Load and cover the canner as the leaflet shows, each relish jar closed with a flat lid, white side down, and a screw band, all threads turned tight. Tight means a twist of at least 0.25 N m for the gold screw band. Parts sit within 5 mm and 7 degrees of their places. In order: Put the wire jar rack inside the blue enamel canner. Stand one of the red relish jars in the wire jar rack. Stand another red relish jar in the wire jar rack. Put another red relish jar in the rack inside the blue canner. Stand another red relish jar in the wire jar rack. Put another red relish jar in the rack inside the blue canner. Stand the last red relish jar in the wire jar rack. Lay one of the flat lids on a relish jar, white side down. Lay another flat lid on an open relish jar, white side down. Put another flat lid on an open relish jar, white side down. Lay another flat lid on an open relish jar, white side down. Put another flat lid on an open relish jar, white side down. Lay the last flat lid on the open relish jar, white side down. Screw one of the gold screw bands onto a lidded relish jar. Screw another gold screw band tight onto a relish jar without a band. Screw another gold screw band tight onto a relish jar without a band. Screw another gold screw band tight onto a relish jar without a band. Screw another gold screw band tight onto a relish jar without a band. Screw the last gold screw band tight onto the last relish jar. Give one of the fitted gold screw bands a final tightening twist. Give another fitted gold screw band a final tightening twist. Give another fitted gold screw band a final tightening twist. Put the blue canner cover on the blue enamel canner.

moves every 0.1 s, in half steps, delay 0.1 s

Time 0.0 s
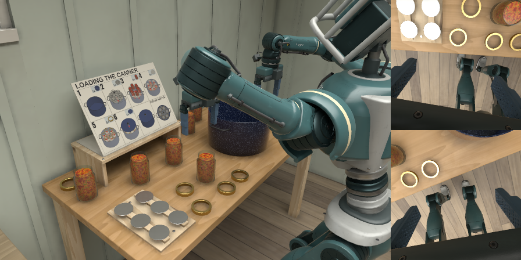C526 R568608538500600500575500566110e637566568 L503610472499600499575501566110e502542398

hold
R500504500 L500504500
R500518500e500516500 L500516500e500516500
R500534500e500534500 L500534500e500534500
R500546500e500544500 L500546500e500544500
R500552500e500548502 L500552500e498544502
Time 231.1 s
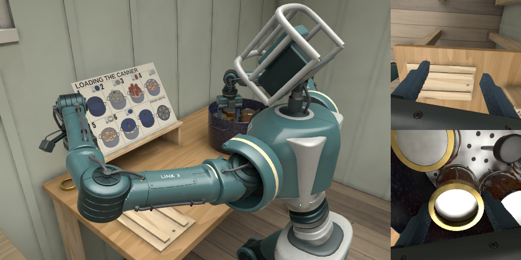C526 R538656583500600500598500518072e611599567 L422630431500600500434500575074e456590367

R500514500e500498500
Re502506500
hold
hold
R500506500
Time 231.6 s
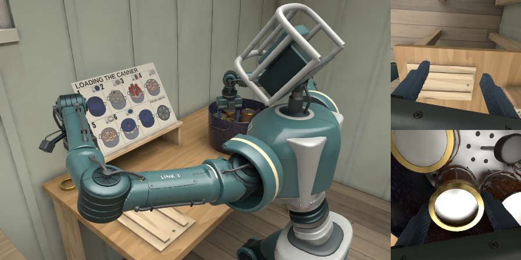C526 R538657583501600500598499518072e611598567 L422630431500600500434500575074e456590367

R500500500
R502500498
R502502498500500500510
R502502500500500500507
R500500500
hold
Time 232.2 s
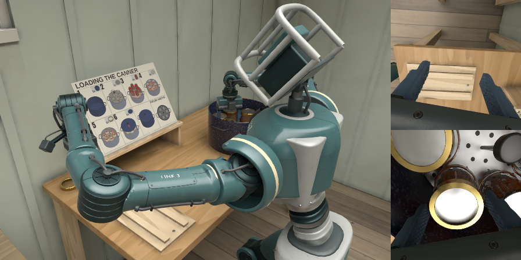C526 R538657583500600500598500518079e611598567 L422630431500600500434500575074e456590367

R500498500
R500486500
R498474500500496500500
R498474500500480500500
R500482500500460500500
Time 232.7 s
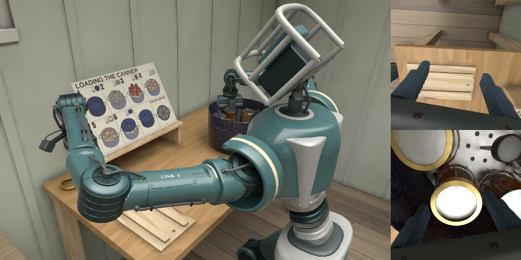C526 R538654583500600500598500520079e612597567 L422630431500600500434500575074e456590367

R498492500500438500500
R498498500500422500479
R498502500498416498500e498496500
R498500500500420498500
R498500500500450500500
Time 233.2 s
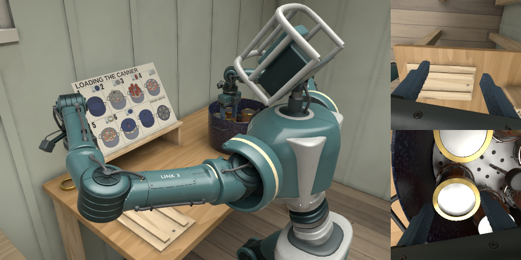C526 R538652583500600500563500577059e611597567 L422630432500600500434500575074e456590367

hold
hold
R500500502500500500500
hold
R500500500
R500502498
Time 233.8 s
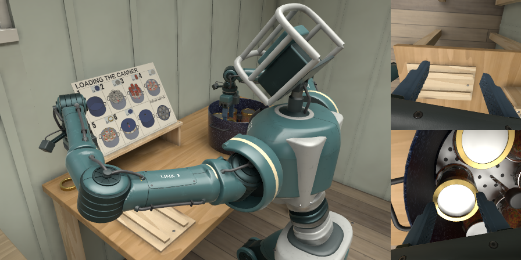C526 R537652583500600500551500586058e611597567 L422630431500600500434500575074e456590367

R502512498
R504522498500504500500
R504522498500516500500
R504516500500532500500
R504520500500558498500
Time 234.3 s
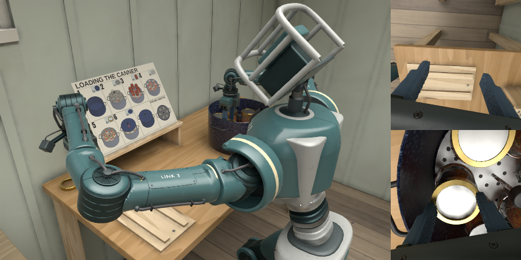C526 R538654583499600500561500579058e612598567 L422630431500600500434500575074e456590367

R506524501500582498500
R506526499500598498500e500500500
R506526499498606498500
R506526499498608498500
R506526499498608498500
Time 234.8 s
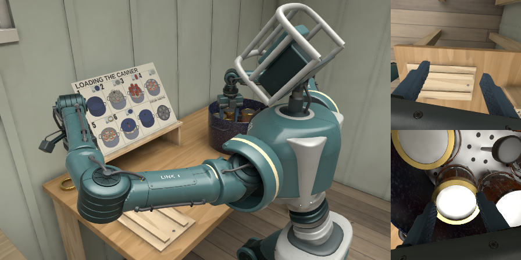C526 R538654583499600501600501500058e612598566 L422630431500600500434500575074e456590367

R506526497498606498500
R506526497498604500500e500500500
R504524496498604500500
R504524496498604498500
R504524496498602498500
